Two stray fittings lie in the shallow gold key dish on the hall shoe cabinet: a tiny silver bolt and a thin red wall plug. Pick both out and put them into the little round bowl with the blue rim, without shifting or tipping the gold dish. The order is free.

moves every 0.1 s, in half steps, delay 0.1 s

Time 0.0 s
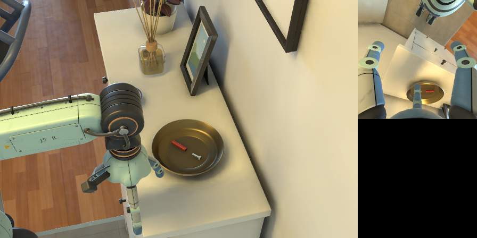C547 R480721401500600500474500597142t500418647i571541647m429541647e398680385

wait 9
Rt500501500i499500500m501500500
R501500502500502500500t500512500i490494500m510494500
R503500505500506500500
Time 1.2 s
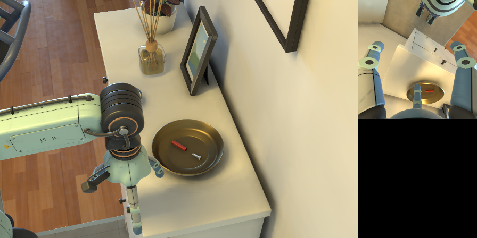C547 R480721401500600500474500597142t500418647i571541647m429541647e398680385

R506502510500512500500t500510499i491495499m509495499
R511502515500516500500t500507499i491495499m509495499
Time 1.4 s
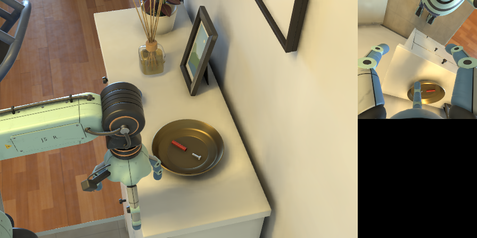C547 R481721401500600500477500597125t500429647i561535647m439535647e398680385

R513502522500518500500t500506500i490495500m510495500
R514502524500518500500t500505500i490494500m510494500
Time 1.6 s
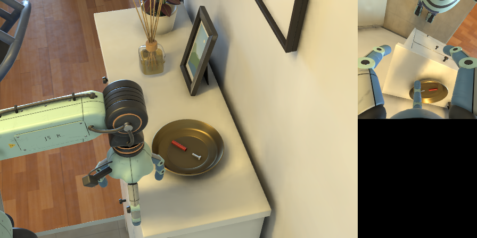C547 R481722403500600500482500598118t500432646i558533647m442533647e399679385

R517502529500520500500t500506500i489494500m511494500
R520504534502520501500t500507500i490494500m510494500
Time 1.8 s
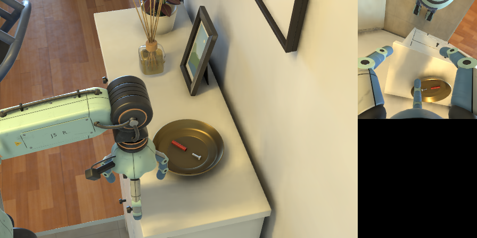C547 R483722406500600499491501600103t500437647i550529647m450529647e402679384

R523504539502518501500t500508500i490494500m510494500
R524504542500518500500t500509500i490494495m510494495
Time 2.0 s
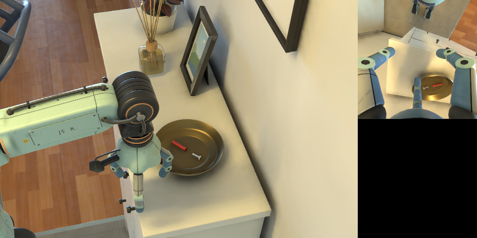C547 R485722409500600500496500600093t500440646i545526647m455526647e405679384

R524504542500520500500t500509500i490494492m510494492
R525504540502520499500t500509500i488493487m512493487
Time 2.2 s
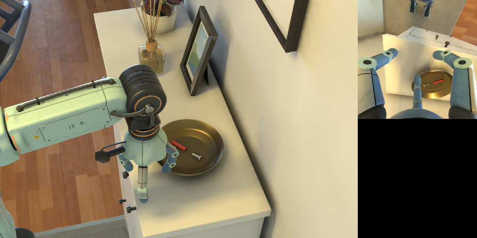C547 R488722413500600499503501600080t500446647i539523646m461523646e409679385

R527504540502520499500t500511495i490494490m510494490
R525504540500518500500t500512492i490494494m510494494
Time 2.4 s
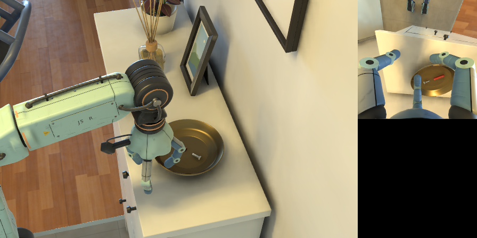C547 R491723419500600500513500599061t500453646i529517636m471517636e413679385

R524504542500518500500t500512489i491495498m509495498
R524504542502520501500t500513491i490494500m510494500
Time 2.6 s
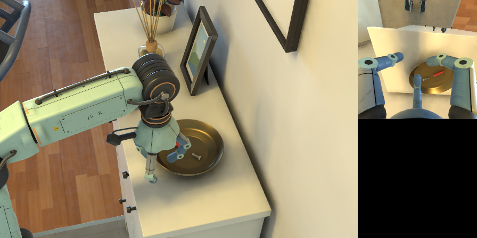C547 R493723422500600499518501598050t500460642i525515633m475515633e417679387

R524504542502520501500t500510494i496497500m504497500
R524504542500518500500t500507497i496498500m504498500
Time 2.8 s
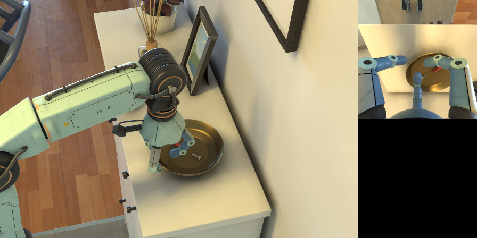C547 R497724428500600500528500596033t500470634i518511633m482511633e421679389

R524504542501518498500t500505499
R524504542502520499500t500504500m502499500
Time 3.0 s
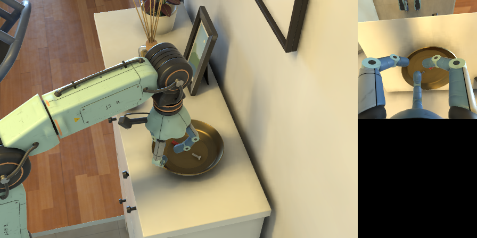C547 R499724431499600499532501595029t500473633i518510633m482510633e425680391

R523504537502520501500t500504500
R522504535500518500500t500504499i498498498m502499498
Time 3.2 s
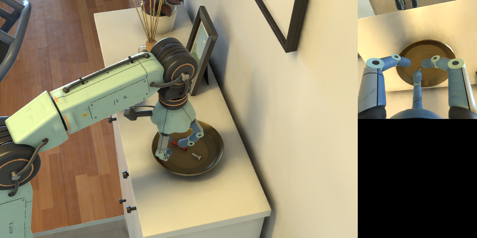C547 R502724437500600500541500591025t500476633i516509633m484509633e428680393

R519502532500518500500t500507496i491495494m508495494
R516502527501520498500t500502499i497498498m503498498
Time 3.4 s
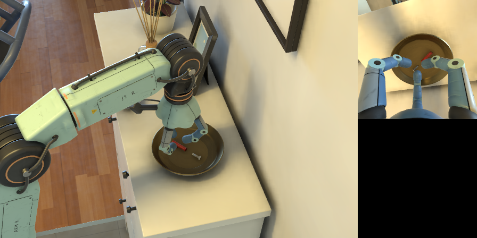C547 R504725440500600500547501588021t500479632i515509632m485509632e432681396

R513502522501520498500t500505498i493496497m507496497
R510502517502516501500t500500502i505503503m495503503
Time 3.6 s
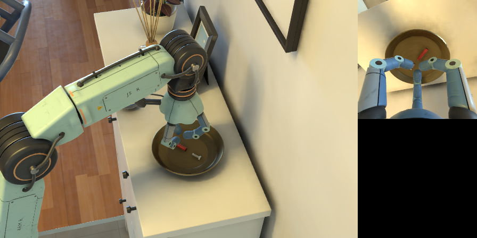C547 R506725443500600500552500585013t500482630i511506629m489506629e435682397

R507502512502512501500t500500502i505503503m495503503
R505500505500508500500
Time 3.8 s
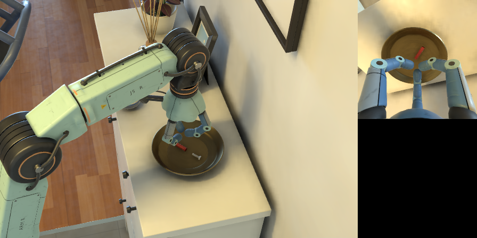C547 R507725445500600500559500581013t500483631i511507630m488507630e436683399

R501500502
hold
